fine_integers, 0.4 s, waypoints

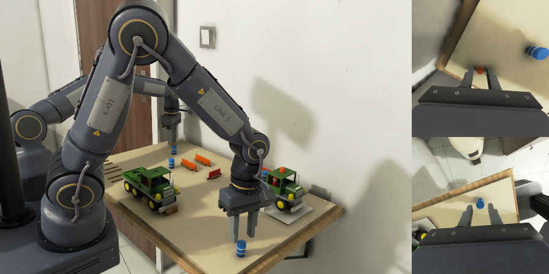R 344 -425 73, 0 0 -100, -97 26 0, 36. L 672 288 32, 0 0 -100, -87 -50 0, 30. Base. Camera -162 -840 531, 64 69 -33, 74 -67 2
34412,-42548,7272,-19129,24867,22,3570,67205,28830,3182,27160,-15741,-10,3012,0,0,0

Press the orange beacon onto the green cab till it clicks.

34414,-42620,7221,-19125,24862,35,3570,67245,28847,2609,27122,-15837,29,12,-7,21,-1
